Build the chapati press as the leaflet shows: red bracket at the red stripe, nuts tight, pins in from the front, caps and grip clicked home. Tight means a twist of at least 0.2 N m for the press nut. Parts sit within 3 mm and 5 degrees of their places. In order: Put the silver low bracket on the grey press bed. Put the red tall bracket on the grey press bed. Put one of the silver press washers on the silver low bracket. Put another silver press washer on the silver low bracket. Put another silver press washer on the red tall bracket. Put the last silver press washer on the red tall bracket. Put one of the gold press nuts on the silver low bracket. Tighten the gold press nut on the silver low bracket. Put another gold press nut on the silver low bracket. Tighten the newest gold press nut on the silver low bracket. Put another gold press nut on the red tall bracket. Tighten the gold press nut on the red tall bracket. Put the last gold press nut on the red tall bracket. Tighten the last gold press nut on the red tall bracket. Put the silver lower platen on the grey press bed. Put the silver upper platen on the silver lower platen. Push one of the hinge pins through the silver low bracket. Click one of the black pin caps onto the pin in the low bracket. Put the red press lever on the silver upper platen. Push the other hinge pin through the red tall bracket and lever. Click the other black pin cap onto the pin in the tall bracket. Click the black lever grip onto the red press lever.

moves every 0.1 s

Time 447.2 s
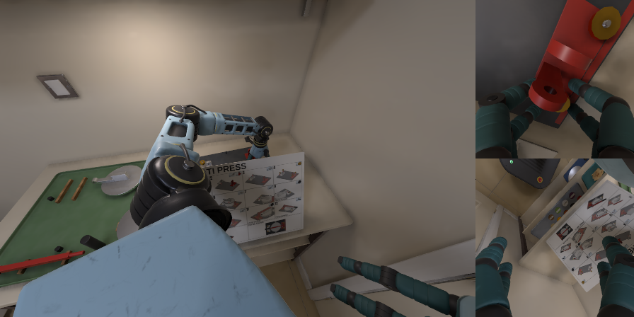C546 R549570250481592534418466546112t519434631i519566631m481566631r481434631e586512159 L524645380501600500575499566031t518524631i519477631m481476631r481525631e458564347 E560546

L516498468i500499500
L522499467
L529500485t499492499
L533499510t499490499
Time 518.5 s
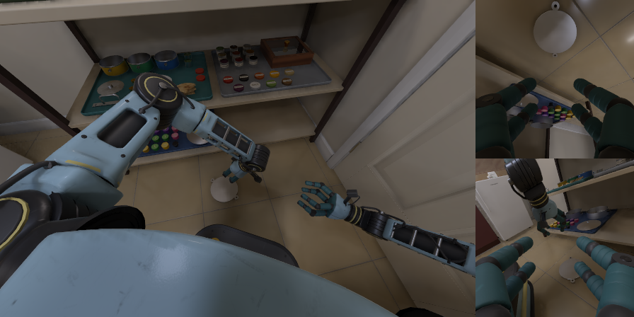C557 R560634299413508549549531582052t519466631i519534631m481534631r481466631e623567231 L494651331462588528441500419045t518530631i519470632m481470631r481530631e455556322 E517557

R499525499e500526500 L500525500e500526500
R499526499e500527501 L499527500e500527500
R499526500e500527500 L500527500e500528500
R500526500e500527500 L499526500e500527500
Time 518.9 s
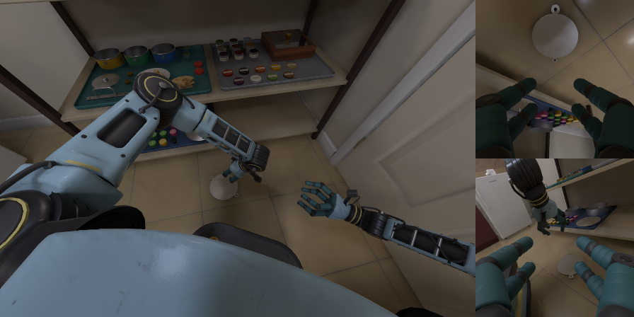C557 R560634299413508549549531582052t519466631i519534631m481534631r481466631e623567231 L494651331462588528441500419045t518530631i519470632m481470631r481530631e455556322 E517557

R500527500e500527501 L500527500e500527500
R500528500e500528501 L500528500e500528500
R499529500e500530501 L500529500e500530500
R499529500e500530500 L500529499e500530500
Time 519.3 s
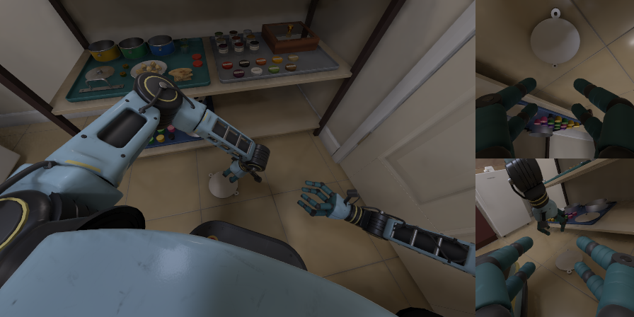C557 R560634299413508549549531582052t519466631i519534631m481534631r481466631e623567231 L495651331462588528441500419045t518530631i519470632m481470631r481530631e455556322 E517557

R499529499e500530500 L499528499e500530500
R500528499e500529500 L499528500e500529500
R500527500e500528500 L499527500e500528500
R500527500e500528500 L500528500e500529500
